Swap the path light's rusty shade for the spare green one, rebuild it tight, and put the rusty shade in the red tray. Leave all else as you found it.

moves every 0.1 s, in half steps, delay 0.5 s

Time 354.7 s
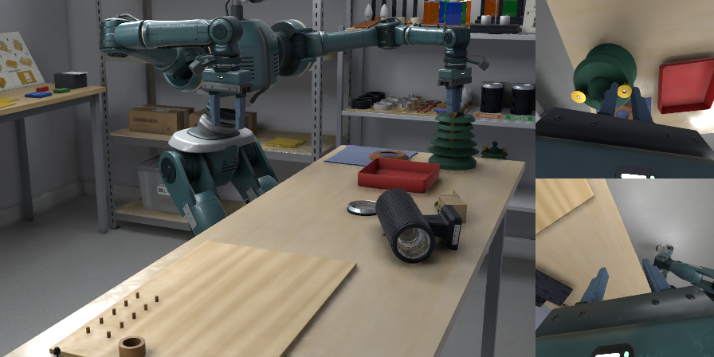C515 R476583665500600500419500559061e409534698 L638598786502600499424501435024e598545850

L498500502502382504500
L500500502500380504500
L500500500500380502500e498490498
L500500502500384500500
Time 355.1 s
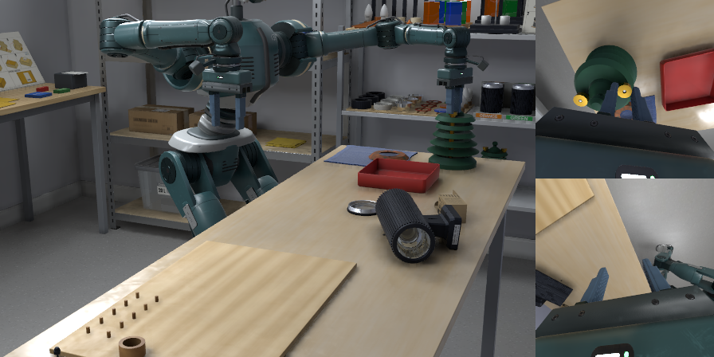C515 R476583665500600501419499559061e409534698 L638598785502600499433500426030e598544850

L500498502500384502500
L500500500500382502500
L498500498500384502500e500494494
L500500500500382502500
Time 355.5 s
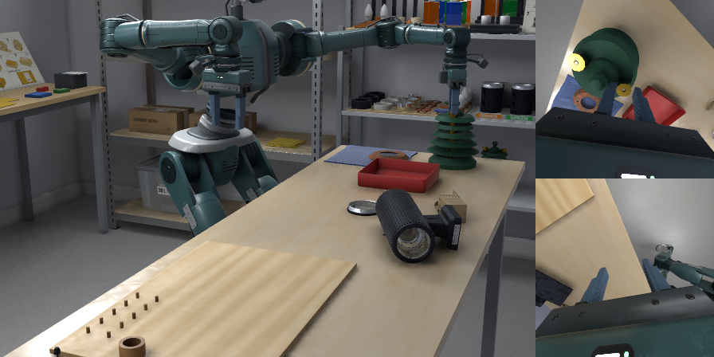C515 R476583665500600501419499559061e409534698 L638598786501600500528500404030e598543849

L500498502500382502500
L500500502502380502500e498494498
L500500500502384502500
L500500498500384500500
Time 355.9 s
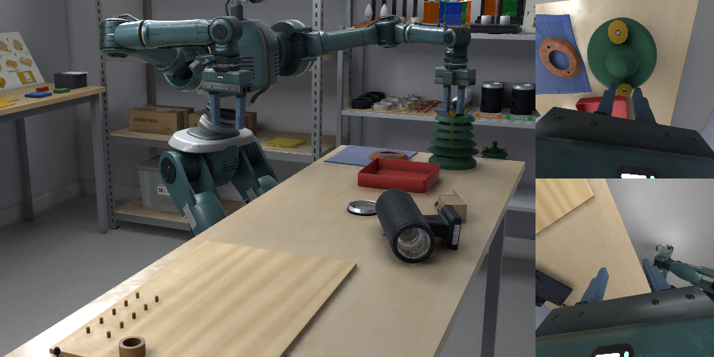C515 R476583665500600501419499559061e409534698 L637598786500600501588500452030e598542848

L500500500500382500500e500494500
L500500500500384502500
L500500500500384502500
L500500500500384502500e498492502
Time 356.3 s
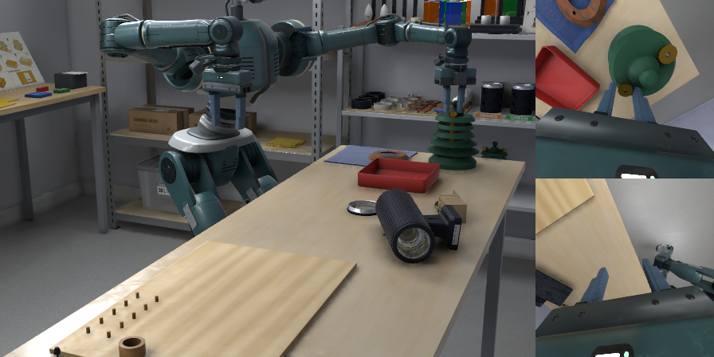C515 R476583665500600501419499559061e409534698 L638598786499600501592500538030e598542848

L500500500500384500500
L500500500500382500500
L500500500500384502500e498494504
L500500500500382502500
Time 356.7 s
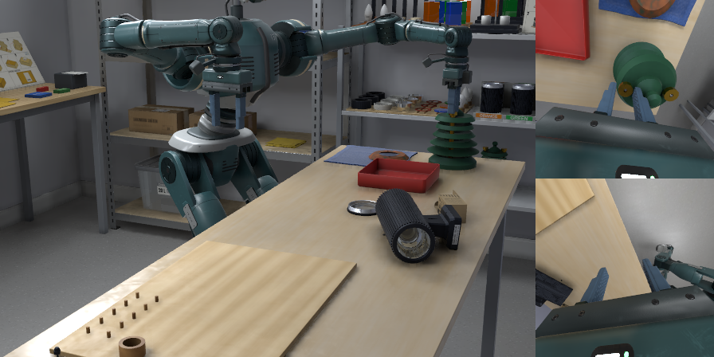C515 R476583665500600500419500559061e409534698 L637598786499600500527500596030e598541848

L500500498500380500500
L502502500500384500500e498492502
L502504500500382502500
L500502500500392502500
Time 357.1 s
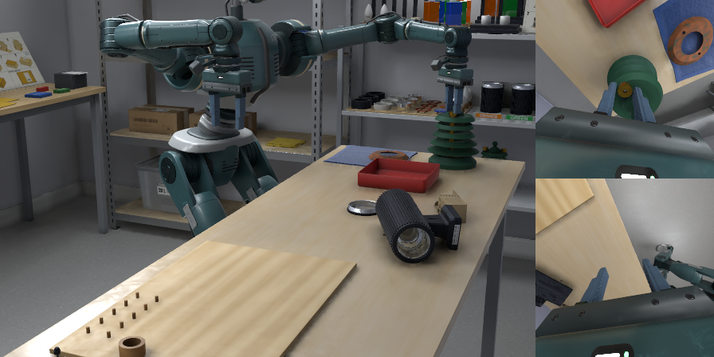C515 R476583665500600501419499559061e409534698 L637598786499600499442500582030e597539849

L498502500500434500500
L500502500500478500500
hold
L500500500
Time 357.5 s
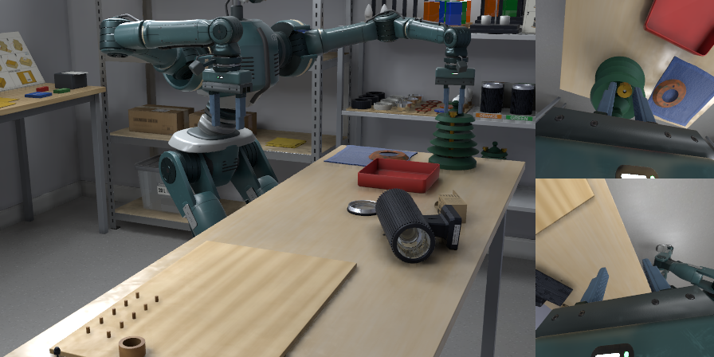C515 R476583665500600501419500559061e409534698 L638598786500600499400500504030e597538849

L498500500500508500484
L500500500500550498500e500496498
L500500500500596498500
L498500500500614500500
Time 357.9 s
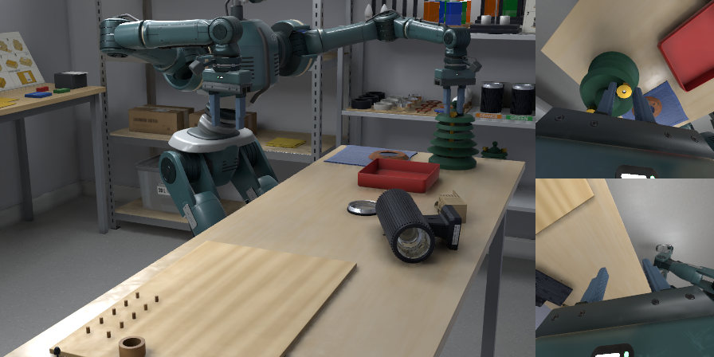C515 R476583665500600501419499559061e409534698 L638598786500600499403500475030e597538849

L498500500500618500500e500506502
L500500500500618498500
L500500500500616498500
L500500498498616498500e500504502
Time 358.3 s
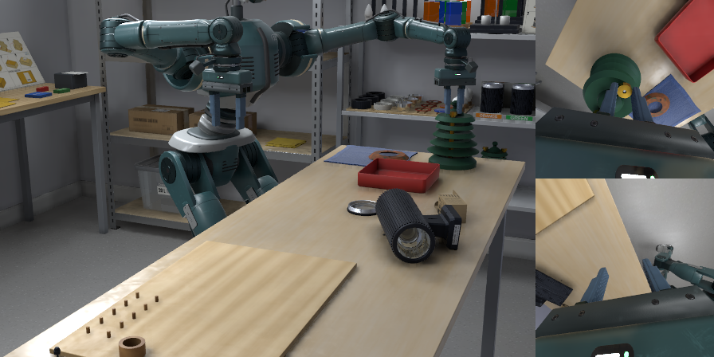C515 R476583665500600501419499559061e409534698 L638598786500600499401500512024e597538849

L500500498498618500500
L500500498498618500500
L502502498498618498500e500502502
L502502498496620500500
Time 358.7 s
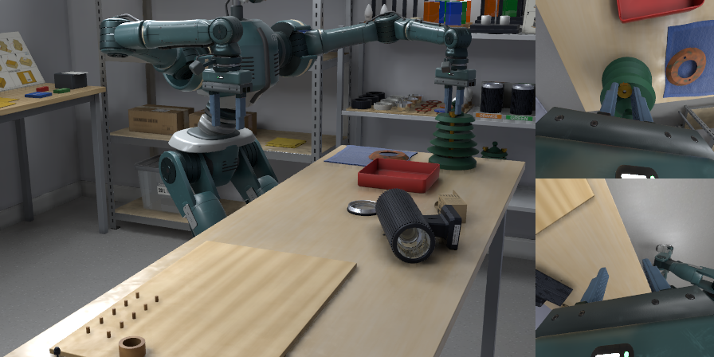C515 R476583665500600501419499559061e409534698 L637598786499600500448500585024e598540848

L502502496496620500500
L502502496498618500500e500504500
L502504496496620500500
L500504494496618500500
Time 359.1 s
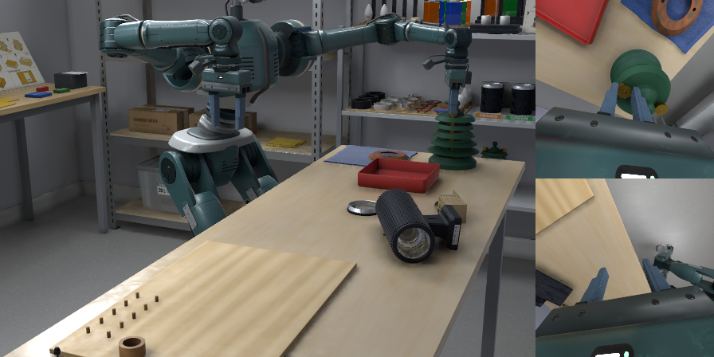C515 R476582665500600500419500559061e409534698 L637598786499600501544499590024e598541848

L500504494498618500500e500504502
L498504494498620500500
L498504494498618500500
L498504494498618500500e500502504
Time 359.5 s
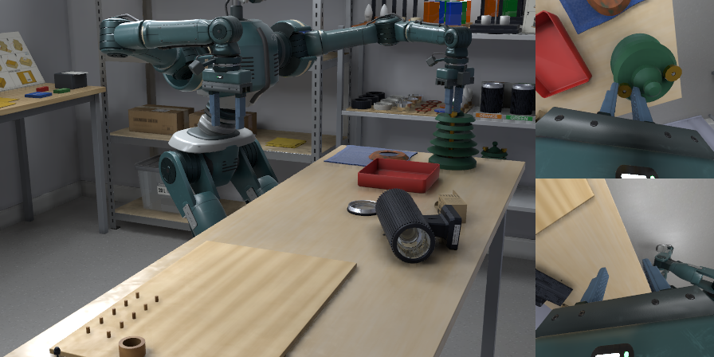C515 R476583665500600500419500559061e409534698 L638598787499600502595500532024e598542848

L496504494498618500500
L496504494498618500500
L494504496498618500500e500504506
L494504496498618500500
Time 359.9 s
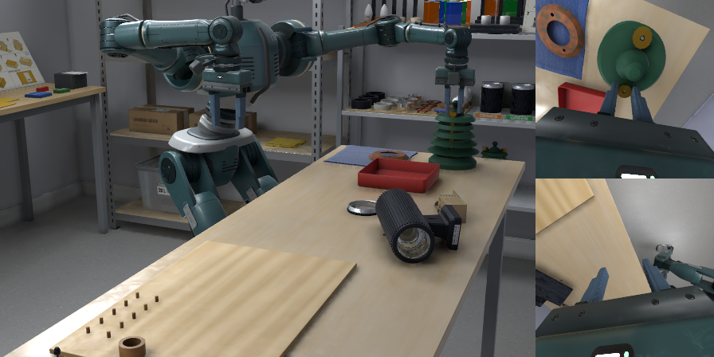C515 R476583665500600500419500559061e409534698 L638598786500600502577501437024e598543848

L496506496498620500500
L496506498498618500500e502504504
L496506498500610500500
L496506498500568502500
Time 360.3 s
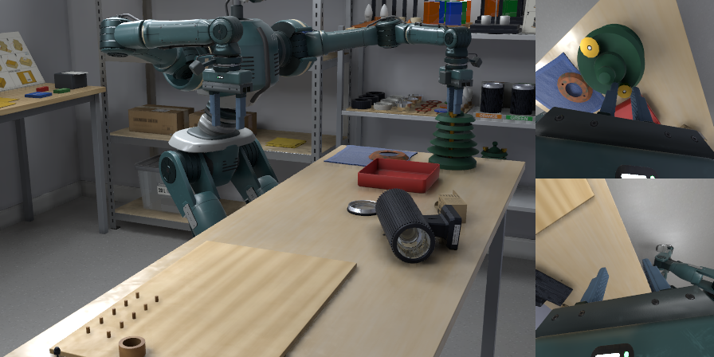C515 R476583665500600501419499559061e409534698 L638598786502600501511501401024e598543849

hold
hold
L496506500500500502500
hold
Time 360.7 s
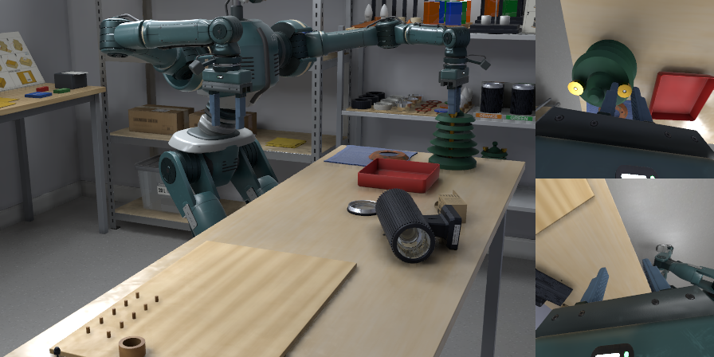C515 R476582665500600500419500559061e409534698 L638598786502600499430501429024e598544849

L496504500500492502510
L496504500500450502506
L498500500500404502500e500492496
L500500502500384502500
L500500502500380502500
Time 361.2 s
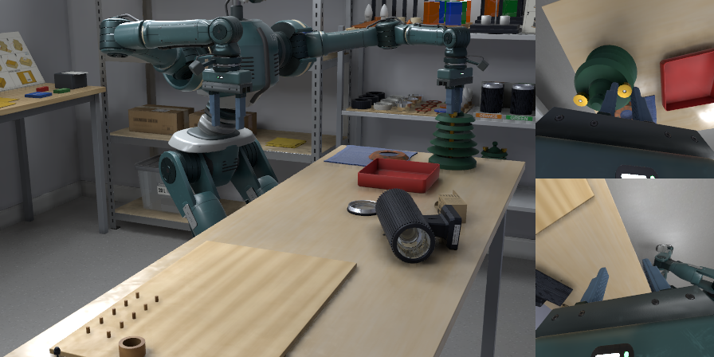C515 R476583665500600501419499559061e409534698 L638598786502600499423501436024e598544850

L500498500500382502500
L500500500500382502500e498492498
L500500500500382502500
L500498500500384502500
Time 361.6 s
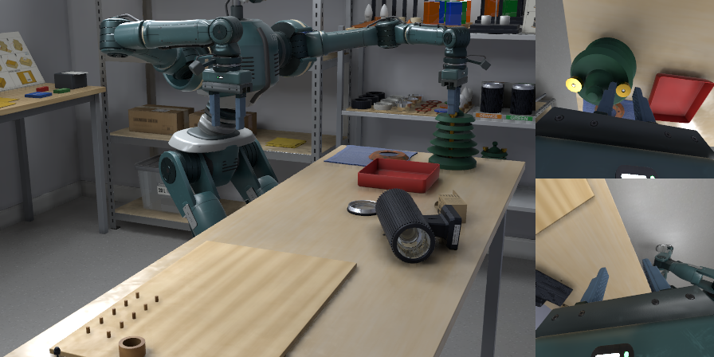C515 R476583665500600500419500559061e409534698 L638598786502600500472500404030e598544849

L498500500500382502500e500494496
L500500502500384500500
L500498500500384500500
L500500500500382502500e500496496
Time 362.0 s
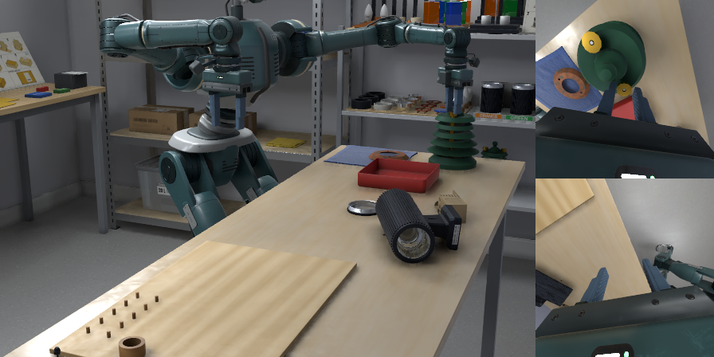C515 R476583665500600501419499559061e409534698 L638598786500600501567500426030e598543849

L500502500500382502500
L500500500500384502500
L500500500500382502500e498492500
L500500500500382502500
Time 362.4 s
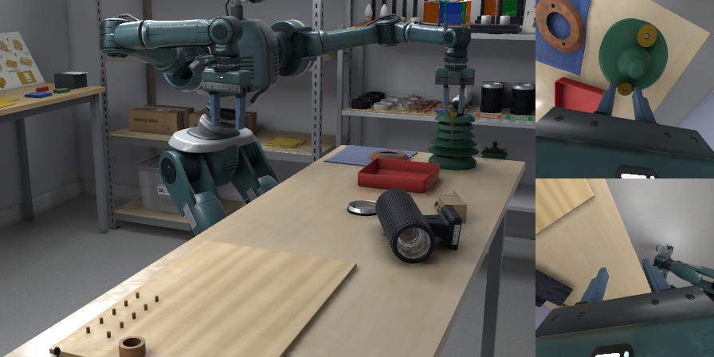C515 R476583665500600501419500559061e409534698 L638598786500600501600500494030e598542848

L500500500500382502500
L500500500500382502500e500496500
L500500500500384502500
L500500500500382500500
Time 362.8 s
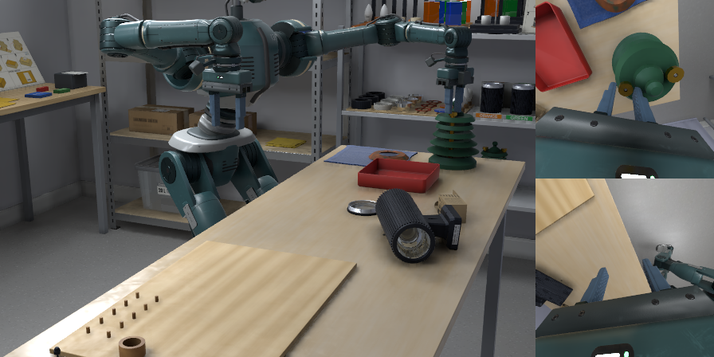C515 R476583665500600501419499559061e409534698 L638598786499600500567500575030e598541848

L500500500500384500500e498490502
L500498500500384502500
L500500500500384502500
L500504500500382502500e498494504
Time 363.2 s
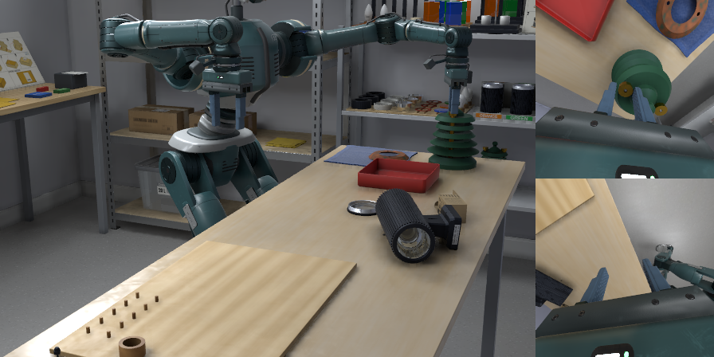C515 R476583665500600501419499559061e409534698 L638598786499600499482500598030e598540848

L500504500500384502500
L500502500500390500500
L500502500500432500500
L500500500500478500500
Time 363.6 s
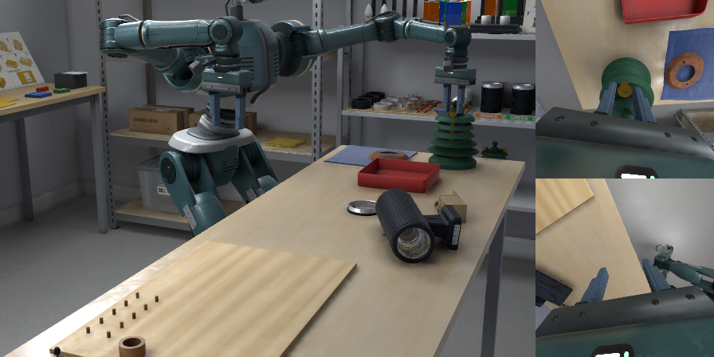C515 R476583665500600501419499559061e409534698 L638598786500600499412500548030e597539849

hold
hold
L500500500500550500484e500498498
L500500500500600500500
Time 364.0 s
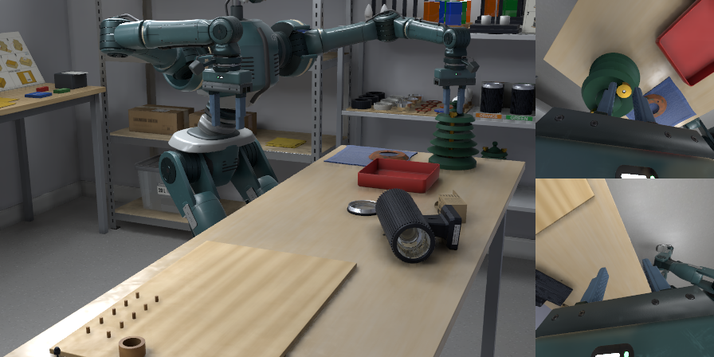C515 R476583665500600501419499559061e409534698 L638598786501600499403500476030e597538849

L500500500500616500500
L498500498500616498500e500504500
L498500498500618498500
L500500498500618500500
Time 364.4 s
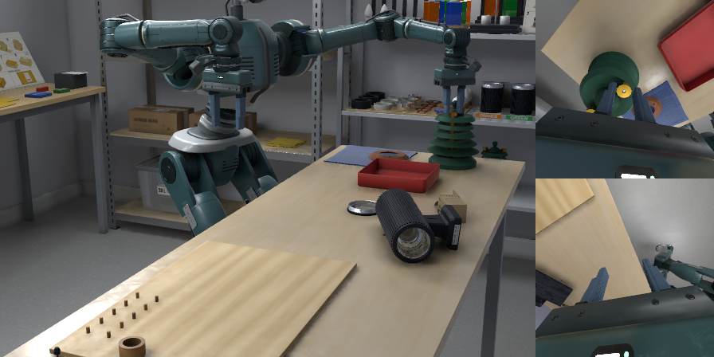C515 R476583665500600501419499559061e409534698 L638598786500600499400500501025e597538849

L500500498498618500500e500504500
L500500498498616500500
L500500498498618498500
L500502498498620498500e500504504
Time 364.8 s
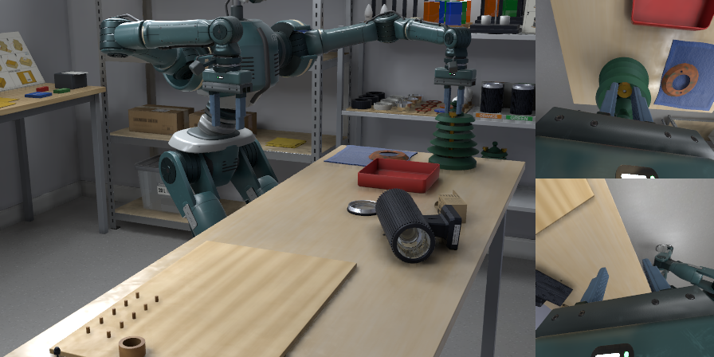C515 R476583665500600501419499559061e409534698 L638598786500600500430500571024e597539849

L502502498498618500500
L502502496498616500500
L502502496498618500500e500504500
L500504496496620500500
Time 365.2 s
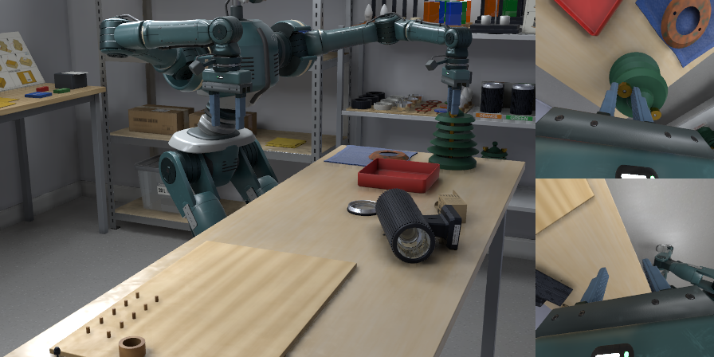C515 R476583665500600500419500559061e409534698 L637598786499600501523499597024e598541848

L500504494496618500500
L500504494498618500500e500504502
L498504494498618500500
L498504494498618500500
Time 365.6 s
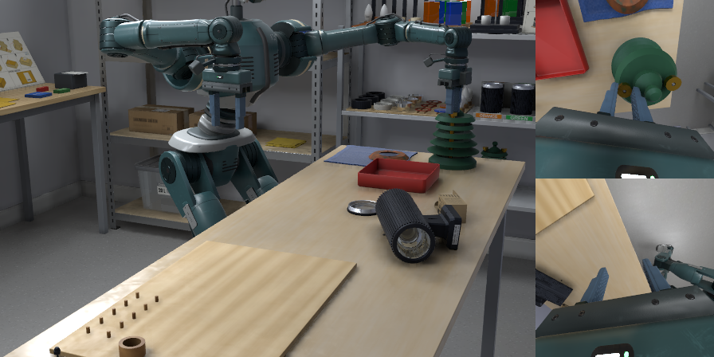C515 R476583665500600500419500559061e409534698 L638598786499600502590500543024e598542848

L498504494498618500500e500502502
L496504494498618500500
L496504494498618500500
L496504496498620500500e502504502
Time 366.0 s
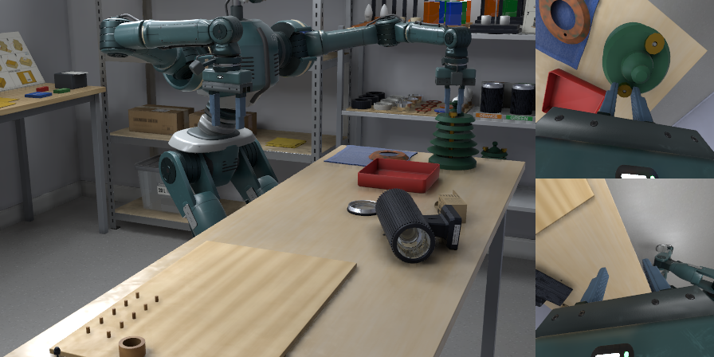C515 R476583665500600500419500559061e409534698 L638598786500600502590500456024e598543848

L496504496498620500500
L498504498498618500500
L498504496498620500500e500504504
L498504496498610498500
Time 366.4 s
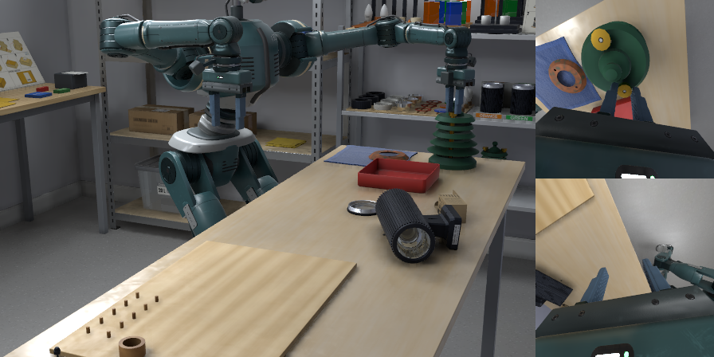C515 R476583665500600501419499559061e409534698 L638598786501600501533501406024e598544849

L498504496498568500500
L498504498498524500500
hold
hold
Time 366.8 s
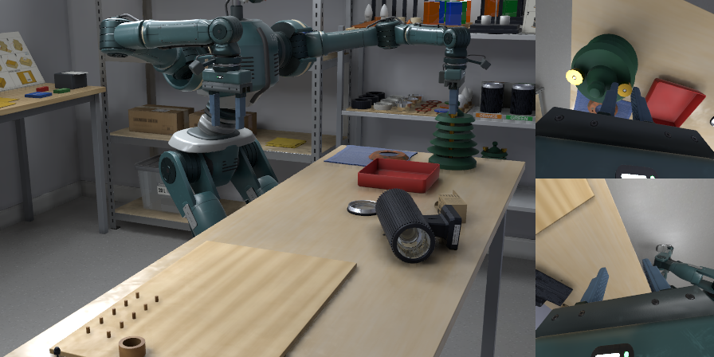C515 R476583665500600500419500559061e409534698 L638598786501600500446501416024e598544849

L498502498500450502510
L498502498500400502506e500492494
L500500502500384502500
L500500502500382502500
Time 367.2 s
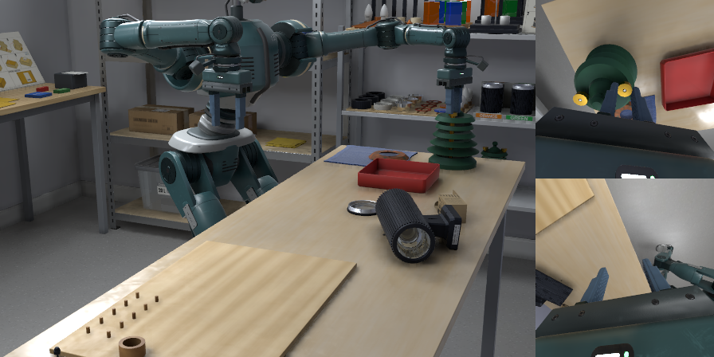C515 R476583665500600501419500559061e409534698 L638598786502600499423501436024e598545850

L500498500500382502500
L500500500500382502500e500492494
L500500502500382502500
L500498500500384500500
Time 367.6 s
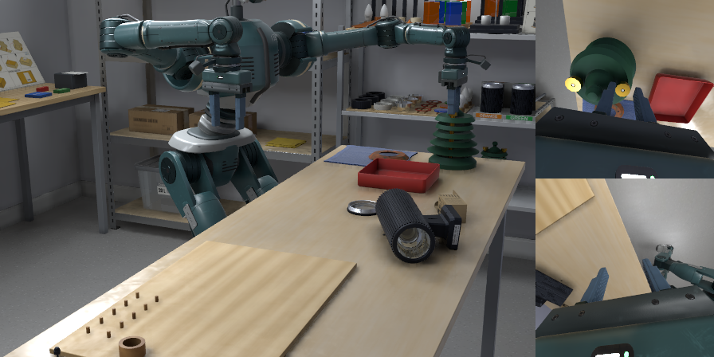C515 R476583665500600501419500559061e409534698 L638598786501600500472500404030e598544849

L500500500500382500500e500494496
L500500500500382502500
L500500500500384502500
L500502500500384502500e500496496
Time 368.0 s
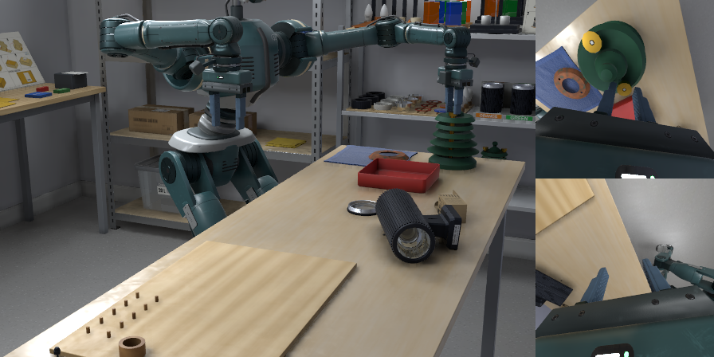C515 R476583665500600501419499559061e409534698 L638598786501600501558500418030e598543849

L500500500500382502500
L498498500500382502500
L500500500500384502500e498494502
L500500500500384502500
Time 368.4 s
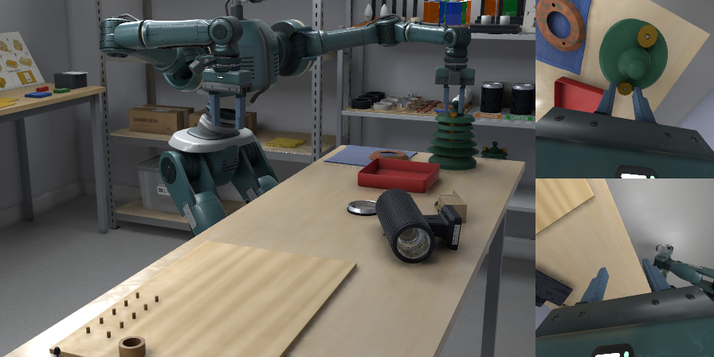C515 R476583665500600501419499559061e409534698 L638598786500600501600500494030e598542848

L500500500500382502500
L500500500500382500500e500492500
L500500500500382500500
L500500500500384502500
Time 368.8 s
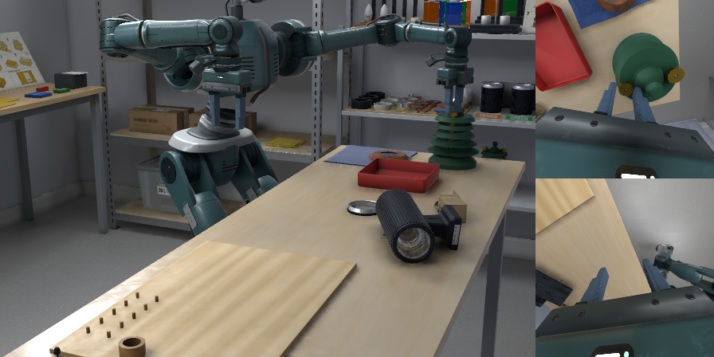C515 R476583665500600501419499559061e409534698 L638598786499600500567500575030e598541848

L500500500500384502500e498494502
L500500500500384502500
L500500500500382502500
L502502500500382502500e498492500
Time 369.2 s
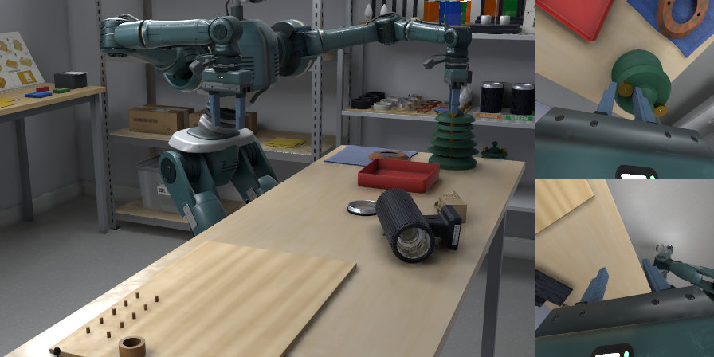C515 R476583665500600500419500559061e409534698 L637598786499600500483500598030e598540849

L500504500500384500500
L500502500500392500500
L500502500500432500500
hold
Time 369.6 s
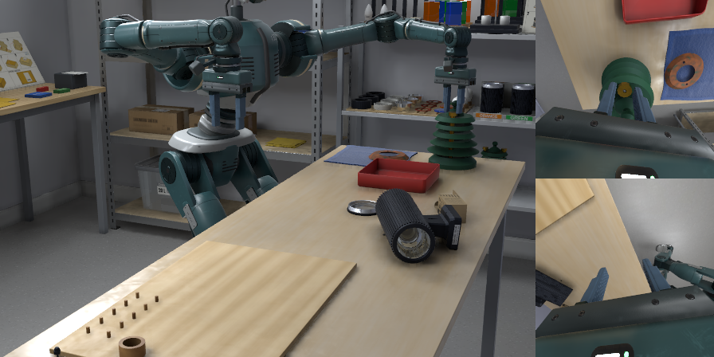C515 R476583665500600501419499559061e409534698 L637598786499600499412500548030e597539849

L500500500500498500500
hold
L500500500500508500484
L500500500500548500500e500498498
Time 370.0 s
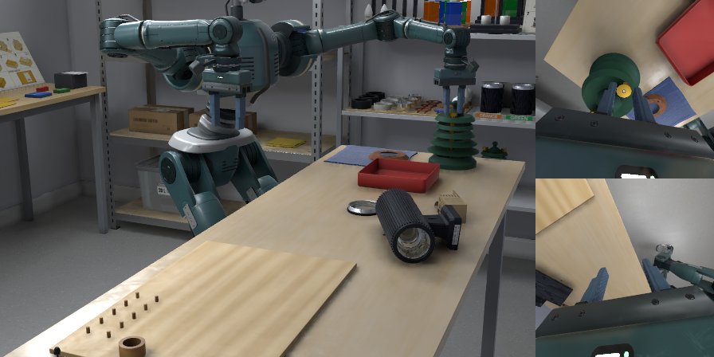C515 R476583665500600501419499559061e409534698 L638598786501600499403501476030e597538849

L498500500500590500500
L498500500500608500500
L498500500500612500500e500504500
L500500500500612498500
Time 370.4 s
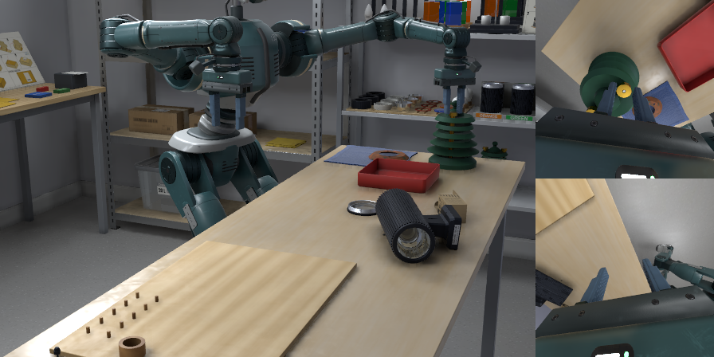C515 R476583665500600501419499559061e409534698 L638598786501600499403501478025e597538849

L500500500500612498500
L500500500500614498500e500504500
L500502498498614498500
L500502498498614498500
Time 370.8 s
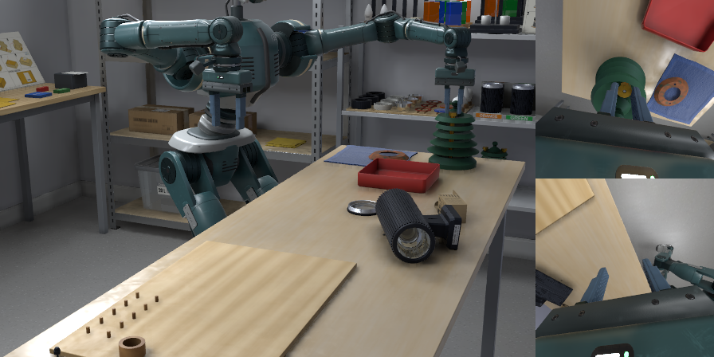C515 R476583665500600501419499559061e409534698 L637598786499600499420500560024e597539849

L500502498498616498500e502502498
L502502498498616500500
L502502496498616500500
L502502496498614500500e500506500
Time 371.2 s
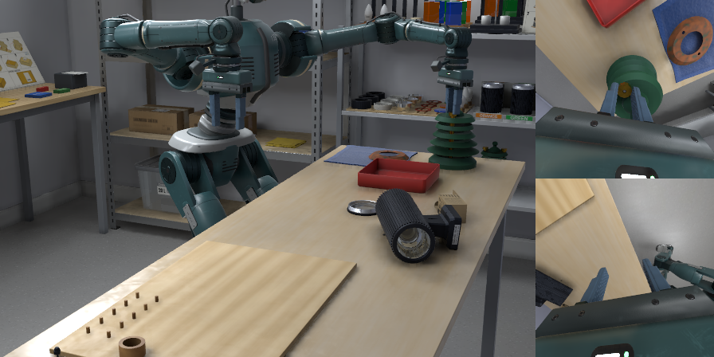C515 R476583665500600501419500559061e409534698 L637598786499600500492500600024e598540848

L502504496496616500500
L500504494496616500500
L500504494498614498500e500502502
L500504494498614498500
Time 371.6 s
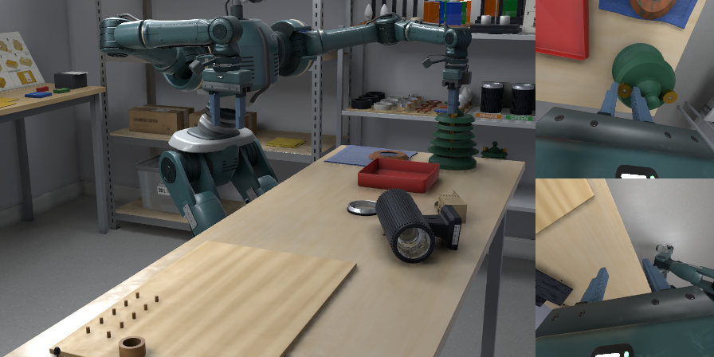C515 R476583665500600500419500559061e409534698 L637598786499600502563499578024e598541848

L498504494498614500500
L498504494498616500500e500502502
L498504498500616498500
L502504500500614498500
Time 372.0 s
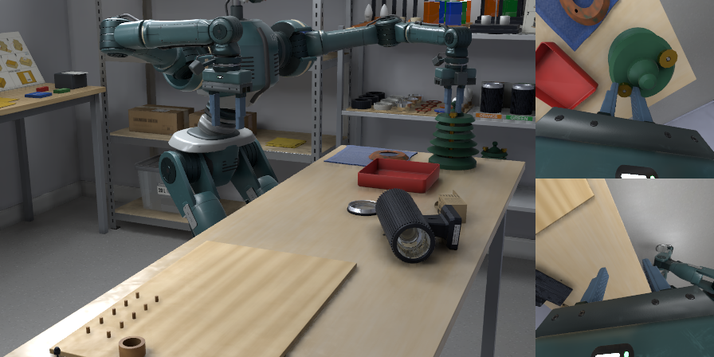C515 R476583665500600500419500559061e409534698 L638598787500600502600500492024e598542848

L502504500500616500500e500504504
L502504498498616498500
L500504498498610498500
L502504498498568498500
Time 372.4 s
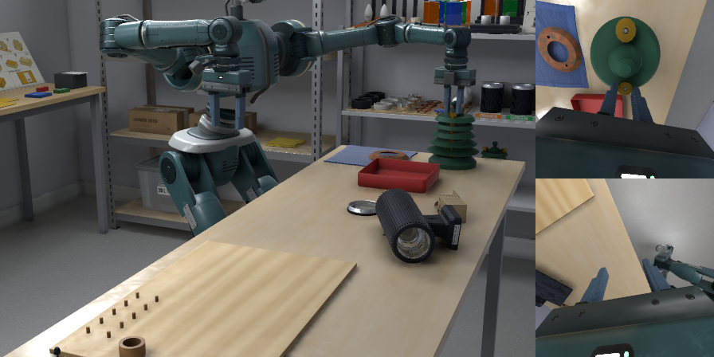C515 R476583665500600501419500559061e409534698 L637598786501600501559501419025e598543848

L502504496498524500500
hold
L500504496500504500500
hold
